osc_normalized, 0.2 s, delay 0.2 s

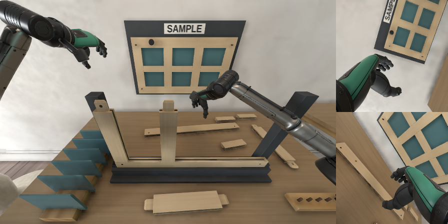R 636 -159 969, 15 -14 -98, 93 34 9, 74, tips 15 2 124, 21 91 126, 4 91 125, -13 91 122, -28 93 108. L 673 296 1194, 62 31 -72, -75 51 -43, 66, tips 15 -6 124, 21 -88 126, 4 -87 126, -12 -88 122, -28 -89 109. Base. Head 0 24. Camera 170 0 1272, 83 0 -56, 0 -100 0

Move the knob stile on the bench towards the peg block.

[0.161, -0.002, -0.253, 0.068, 0.064, -0.099, -0.54, 0.000, 0.000, 0.000, 0.000, 0.000, 0.000, 0.000, 0.000, 0.000, 0.000, 0.000, 0.000, 0.000, 0.000, 0.000, 0.000, 0.000, 0.000, 0.000, 0.000, 0.000, -0.38, 0.000, 0.000, 0.000, 0.000, 0.000, 0.000, 0.000, 0.000, 0.000, 0.000, 0.000, 0.000, 0.000, 0.000, 0.000, 0.000, 0.000, 0.000, 0.000, 0.000]
